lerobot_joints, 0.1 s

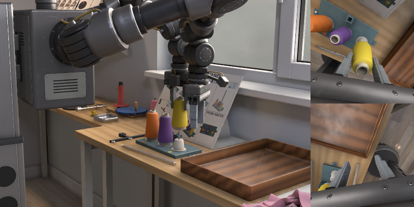R joints 118 36 -125 127 -63 8 -132, 432 -259 167, 0 0 -100, -79 -62 0, 60. L joints 110 -11 -112 83 -66 23 27, 495 -60 176, 0 0 -100, 38 -92 0, 45. Torso joints 691. Base. Camera -324 -1345 482, 48 86 -19, 87 -49 1
{"right_j1.pos": 118.3, "right_j2.pos": 35.9, "right_j3.pos": -124.8, "right_j4.pos": 127.1, "right_j5.pos": -62.9, "right_j6.pos": 7.9, "right_j7.pos": -131.7, "right_grip.pos": 54, "left_j1.pos": 110.1, "left_j2.pos": -11.0, "left_j3.pos": -112.5, "left_j4.pos": 82.9, "left_j5.pos": -65.9, "left_j6.pos": 22.7, "left_j7.pos": 27.5, "left_grip.pos": 41, "t1.pos": 690.5, "forward.pos": 0.0, "left.pos": 0.0, "turn_left.pos": 0.0}

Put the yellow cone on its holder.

{"right_j1.pos": 118.3, "right_j2.pos": 35.9, "right_j3.pos": -124.8, "right_j4.pos": 127.1, "right_j5.pos": -62.9, "right_j6.pos": 7.9, "right_j7.pos": -131.7, "right_grip.pos": 54, "left_j1.pos": 109.5, "left_j2.pos": -10.9, "left_j3.pos": -112.7, "left_j4.pos": 83.1, "left_j5.pos": -65.7, "left_j6.pos": 22.0, "left_j7.pos": 27.5, "left_grip.pos": 32, "t1.pos": 690.5, "forward.pos": 0.1, "left.pos": 0.0, "turn_left.pos": 0.0}
